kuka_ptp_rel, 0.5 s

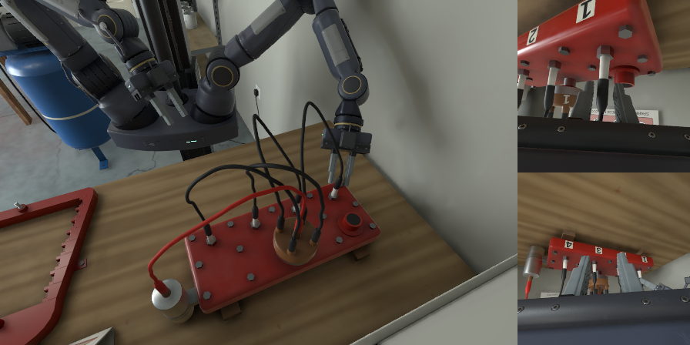R joints -30 13 26 120 -39 36 36, 329 77 229, 40 41 -82, -71 71 0, 34. L joints 84 31 57 96 5 29 -71, 510 467 135, 71 -24 -66, 32 95 0, 25. Torso joints 501. Base. Camera 884 230 628, -65 7 -76, 11 99 -1

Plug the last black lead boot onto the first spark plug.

R: PTP_REL {A1 0.06, A2 -0.14, A3 0.02, A4 0.11, A5 0.08, A6 -0.05, A7 -0.08}
L: PTP_REL {A1 6.93, A2 -6.95, A3 3.70, A4 1.72, A5 3.21, A6 3.73, A7 0.24}
